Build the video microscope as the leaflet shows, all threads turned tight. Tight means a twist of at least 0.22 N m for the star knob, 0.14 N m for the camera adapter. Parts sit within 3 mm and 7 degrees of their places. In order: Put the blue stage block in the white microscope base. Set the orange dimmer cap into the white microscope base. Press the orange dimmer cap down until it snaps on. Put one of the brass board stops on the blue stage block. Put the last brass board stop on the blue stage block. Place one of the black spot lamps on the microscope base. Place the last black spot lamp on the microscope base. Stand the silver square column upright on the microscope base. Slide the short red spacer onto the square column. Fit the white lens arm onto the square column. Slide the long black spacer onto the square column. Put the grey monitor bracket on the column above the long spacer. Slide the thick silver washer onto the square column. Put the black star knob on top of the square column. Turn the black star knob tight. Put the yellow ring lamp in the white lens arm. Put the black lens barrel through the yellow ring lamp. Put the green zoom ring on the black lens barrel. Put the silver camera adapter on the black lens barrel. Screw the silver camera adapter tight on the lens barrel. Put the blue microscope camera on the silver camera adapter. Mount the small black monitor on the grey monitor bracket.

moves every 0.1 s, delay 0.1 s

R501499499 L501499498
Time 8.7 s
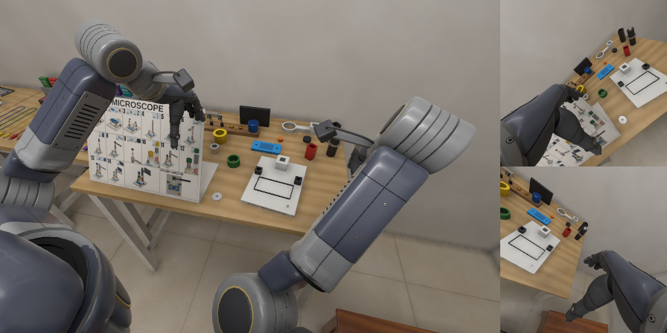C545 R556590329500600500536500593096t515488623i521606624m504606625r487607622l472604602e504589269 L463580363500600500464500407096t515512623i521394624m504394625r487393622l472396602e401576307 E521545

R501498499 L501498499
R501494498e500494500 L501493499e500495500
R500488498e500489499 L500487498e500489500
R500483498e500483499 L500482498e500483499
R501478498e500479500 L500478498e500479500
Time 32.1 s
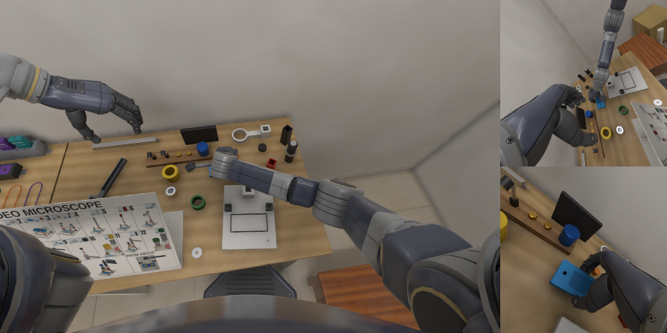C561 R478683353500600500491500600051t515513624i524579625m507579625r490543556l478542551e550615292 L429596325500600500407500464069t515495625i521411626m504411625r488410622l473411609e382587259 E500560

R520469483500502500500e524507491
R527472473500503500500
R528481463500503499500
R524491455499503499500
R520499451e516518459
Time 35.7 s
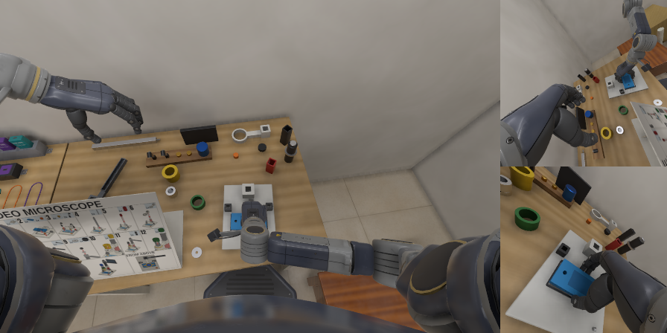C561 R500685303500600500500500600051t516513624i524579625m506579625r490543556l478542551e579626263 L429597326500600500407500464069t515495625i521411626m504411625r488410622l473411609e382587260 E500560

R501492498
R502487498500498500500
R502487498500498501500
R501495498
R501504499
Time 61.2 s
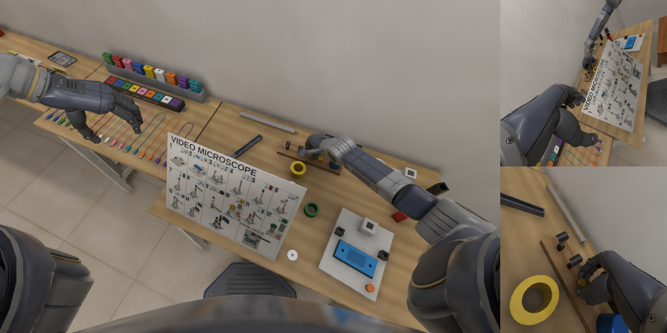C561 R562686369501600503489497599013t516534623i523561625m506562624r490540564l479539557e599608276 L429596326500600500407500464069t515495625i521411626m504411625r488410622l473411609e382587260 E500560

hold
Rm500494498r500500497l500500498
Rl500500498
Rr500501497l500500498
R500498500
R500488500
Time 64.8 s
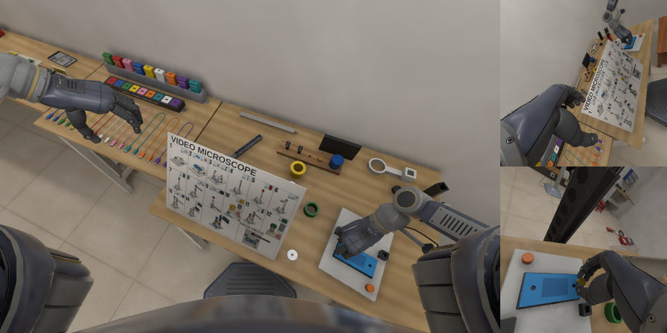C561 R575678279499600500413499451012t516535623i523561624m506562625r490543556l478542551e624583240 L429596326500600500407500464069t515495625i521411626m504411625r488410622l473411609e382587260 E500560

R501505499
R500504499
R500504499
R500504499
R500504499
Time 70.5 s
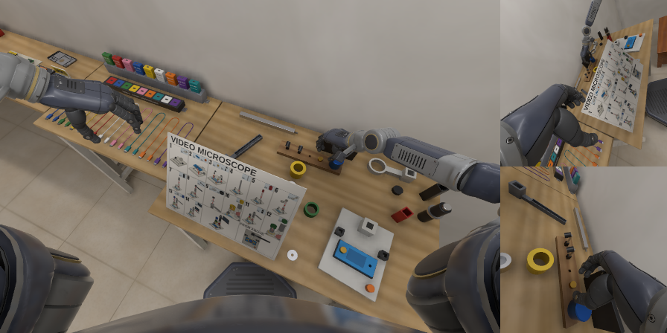C561 R571672362500600502452499588036t516521625i524572625m507572625r490540566l479539559e616583279 L429596326500600500407500464069t515495625i521411626m504411625r488410622l473411609e382587259 E500560

hold
hold
hold
R500500499
R500503500
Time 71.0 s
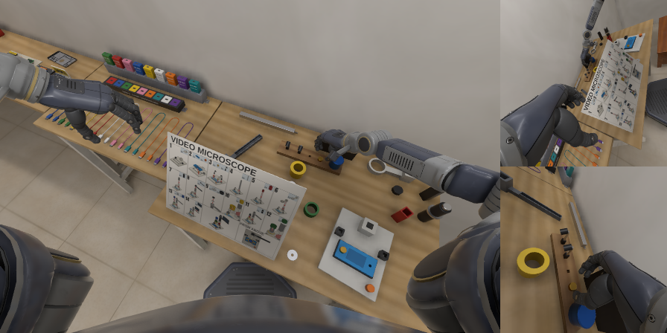C561 R571676364500600502456498590036t516521625i524572625m507572625r490540566l479539559e614587280 L429596325500600500407500464069t515495625i521411626m504411625r488410622l473411609e382587259 E500560

R501509500
R501515500500501499500
R501518500
R501518499501500500500t499506500i500492501m500492501
R501515499i500490501m500490501
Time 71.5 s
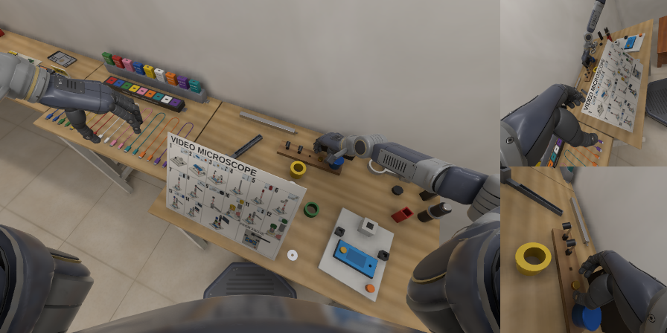C561 R571682365501600502456499590036t516521625i524572625m507572625r490540566l479539559e611591280 L429596326500600500407500464069t515495625i521411626m504411625r488410622l473411609e382587259 E500560

R500509499t500505500i500494500m500495500
R500503499t500505500i500496499m499497499
Rt500505500
Rt500503499i500498499
R500502500500500500500t501508498i500495499m500496499r500500499l500501499
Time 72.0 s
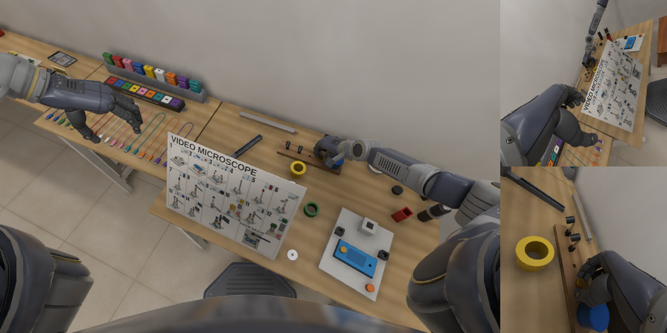C560 R572686365501600503456498590021t515527625i524563625m506563625r490540566l479539559e610594280 L429596326500600500407500464069t515495625i521411626m504411625r488410622l473411609e382587260 E500560

Rt501514496i499492498m500493498r500500497l500500498
Rt502517495i499491498m500492497l501500497
R500501498r500500497l501501497
Rt502515496r500500497l501501497
Ri498492498m500494498r500500497
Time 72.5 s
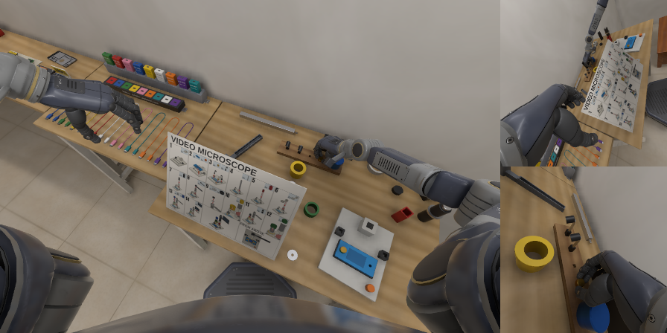C561 R572686365501600503456498590013t515532623i524559625m506559624r490540563l479539556e609594280 L429596326500600500407500464069t515495625i521411626m504411625r488410622l473411609e382587260 E500560

Rr500500497l500500498
Rr500500497l500500498
hold
R500495499i499492497r500501498l500501498e502493503
R500483499
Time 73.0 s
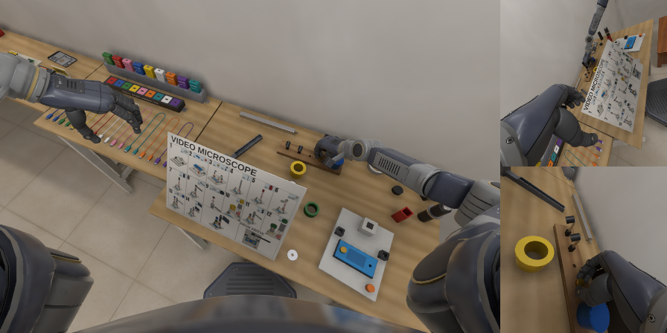C561 R572686365501600503456498590012t515532624i523559625m506559624r490540558l479540553e609594280 L429596326500600500407500464069t515495625i521411626m504411625r488410622l473411609e382587260 E500560

R500472498
R501469494500498500500r499501499l500501499
R502474483500493500500
R505484467500487500500
R508492455499482500500r500502499
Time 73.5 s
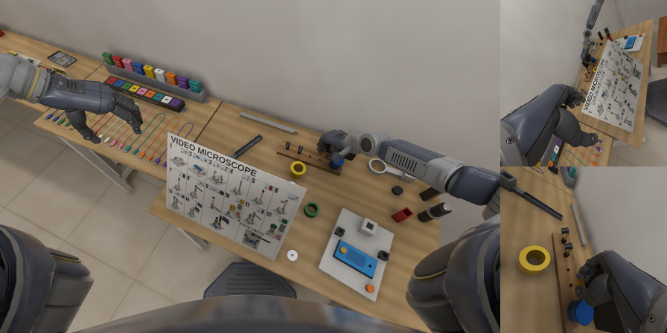C561 R572674362501600503452498588012t515532624i524559625m506559624r490542556l478542551e616586277 L429596325500600500407500464069t515495625i521411626m504411625r488410622l473411609e382587259 E500560

R509496449499478500500e512507457
R508497447499477501500e509507456
R508497446499477501500e505506458
R508497446499476500500e503503461
R509498446499476500500e503499466
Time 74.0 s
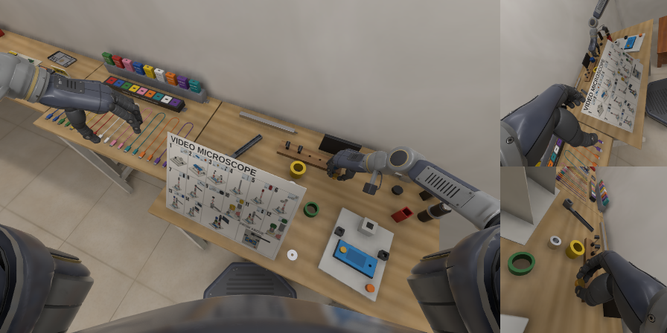C561 R576671336500600503422498563012t515532624i524559625m506559624r490543556l478542550e622588254 L429596326500600500407500464069t515495625i521411626m504411625r488410622l473411609e382587260 E500560

R509499446499475501500e503495471 L500500499
R511498446499473500500
R511498446499471500500
R512499447499470500500e503488484
R513499448498468500500
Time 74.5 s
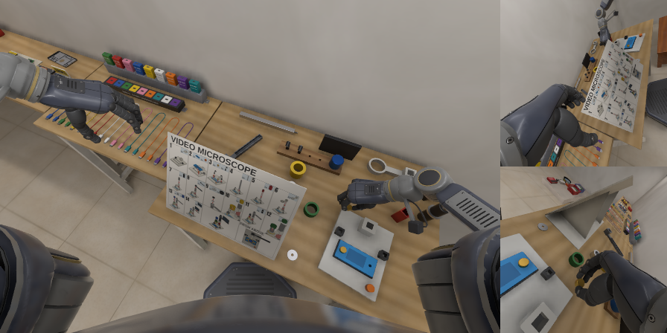C561 R581670307499600502402499519012t515532624i524559625m506559624r490543556l478542550e623586237 L429596326500600500407500464069t515495625i521411626m504411625r488410622l473411609e382587260 E500560

R513499451498467499500
R513500455499466499500
R514500458499466500500e505486504
R514500462499467500500e506484507
R513500465499468499500e505485507
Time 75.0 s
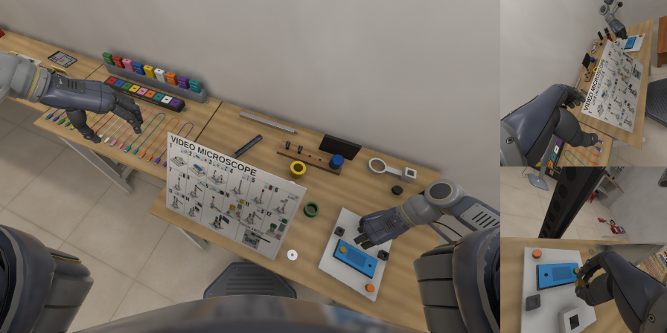C561 R587670284499600501406500465012t515532624i524559625m506559624r490543556l478542550e625578233 L429596326500600500407500464069t515495625i521411626m504411625r488410622l473411609e382587260 E500560

R510504470499473499500e503491506
R507509479499481499500e501499506
R504514488500490499500e500504506
R502517495500496500500
R500514499
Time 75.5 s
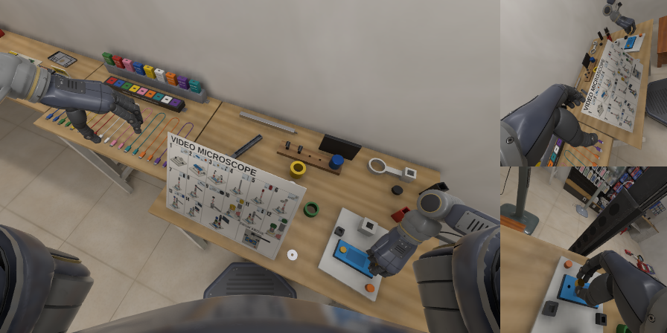C561 R593673268500600500434500425012t515532624i524559625m506559624r490543556l478542550e626575236 L429596326500600500407500464069t515495625i521411626m504411625r488410622l473411609e382587260 E500560

R500507499
hold
hold
hold
R500502500499500500500
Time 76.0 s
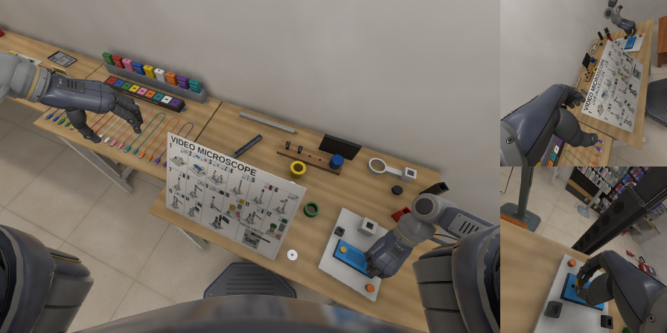C561 R593677268500600500434500425012t515532624i524559625m506559624r490543556l478542550e626577237 L429596326500600500407500464069t515495625i521411626m504411625r488410622l473411609e382587260 E500560

R501505500i498491497
R501506500
R501504500
R500504499
R500504499
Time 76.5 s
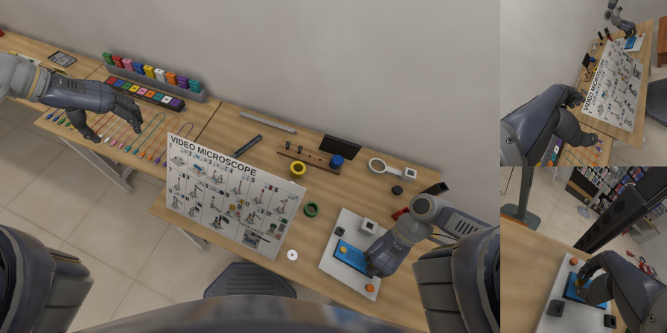C561 R594680268500600499434499425012t515532624i524559625m506559624r490543556l478542550e625579238 L429596326500600500407500464069t515495625i521411626m504411625r488410622l473411609e382587260 E500560

R500504499
R500503499
R500502499
hold
hold
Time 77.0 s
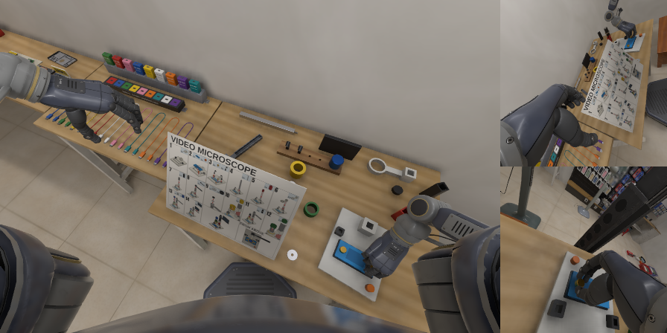C561 R594682268500600499434499424012t515532624i524559625m506559624r490543556l478542550e625580238 L429596326500600500407500464069t515495625i521411626m504411625r488410622l473411609e382587260 E500560

hold
R500503499
R500505499
hold
R499501499
hold
